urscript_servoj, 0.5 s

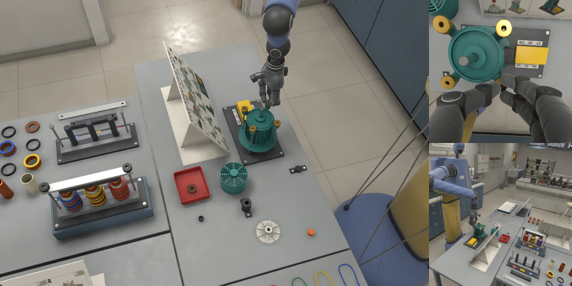R joints 97 63 -118 121 -69 -9 -123, 583 -393 203, 0 0 -100, 0 -100 0, 0, tips 0 -11 175, 15 10 178, -15 10 178. Torso joints 894. Base. Camera 1033 484 1357, -15 -54 -83, -96 27 0
servoj([1.6963, 1.0922, -2.0652, 2.1192, -1.2129, -0.1496, -2.1534])
rq_move(255)
set_thumb([0.000, -0.011, 0.175])
set_index([0.015, 0.010, 0.178])
set_middle([-0.015, 0.010, 0.178])
set_torso([0.894])
set_base([0.000, 0.000, 0.0000])

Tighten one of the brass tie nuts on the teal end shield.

servoj([1.6822, 1.0960, -2.0366, 2.1181, -1.2354, -0.1449, -1.1772])
set_thumb([0.000, -0.002, 0.172])
set_index([0.015, 0.003, 0.175])
set_middle([-0.015, 0.003, 0.175])
set_torso([0.889])
set_base([0.000, 0.000, -0.0002])
